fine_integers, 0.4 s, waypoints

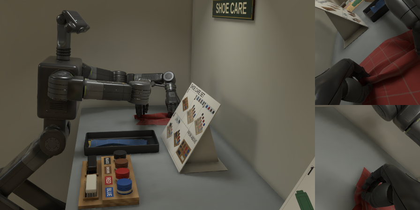R 391 236 33, 0 2 -100, -4 100 2, 0, tips 15 40 124, 21 56 125, 3 54 125, -12 51 122, -27 52 110. L 566 235 17, 0 -2 -100, -3 100 -2, 0, tips 16 -46 121, 21 -58 125, 4 -55 124, -13 -53 122, -28 -55 109. Base. Camera 244 -1722 602, 12 96 -25, 99 -13 0
39126,23610,3327,674,-31388,-358,49,1537,3977,12443,2111,5607,12516,342,5444,12473,-1246,5060,12195,-2717,5201,10952,56628,23550,1698,537,-31362,369,0,1616,-4628,12123,2079,-5830,12531,374,-5532,12405,-1262,-5317,12183,-2807,-5465,10932,0,0,0

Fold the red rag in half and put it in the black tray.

39107,23599,3335,674,-31387,-359,0,1555,3979,12447,2103,5512,12504,340,5451,12471,-1246,5052,12195,-2705,5198,10953,56598,23560,2703,536,-31359,371,0,1653,-4969,12018,2060,-4987,12309,466,-5252,12326,-1262,-5168,12182,-2706,-5313,10930,0,0,-1
